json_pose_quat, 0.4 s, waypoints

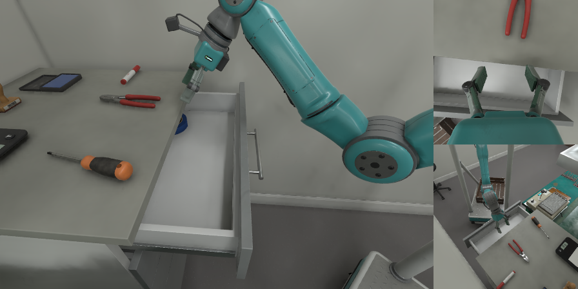R 990 240 951, 37 40 -84, 80 -60 6, 76. Camera 566 496 1189, 58 -49 -66, -65 -76 0
{"arm": {"position": [0.990, 0.240, 0.951], "rotation": [0.099, -0.854, -0.437, -0.265], "gripper": 0.076}}

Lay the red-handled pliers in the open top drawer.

{"arm": {"position": [1.095, 0.320, 0.968], "rotation": [0.096, -0.901, -0.337, -0.257]}}
